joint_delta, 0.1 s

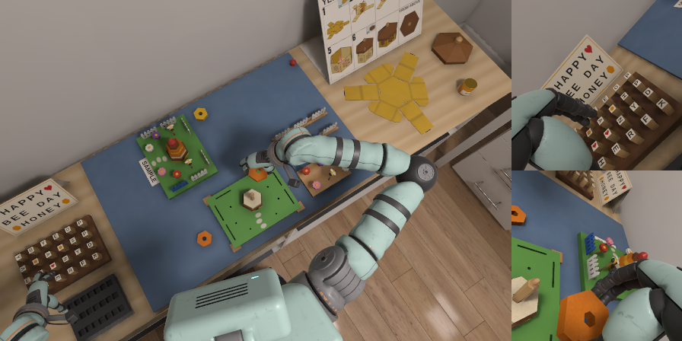R joints 45 93 -20 129 118 -69 18, 431 -241 151, 0 -2 -100, 62 79 -1, 47, tips 13 9 104, 20 69 105, 6 69 105. L joints 45 130 -34 137 99 -44 63, 418 353 172, 0 0 -100, -100 0 0, 81, tips 13 10 103, 18 -89 104, 3 -89 105. Torso joints 165. Base. Camera 161 -66 1098, 27 -17 -95, -53 -85 0

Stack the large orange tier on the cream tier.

R539472482553509479528486t501514498i499493499m500493499 L500499501500500500500500 B500500500
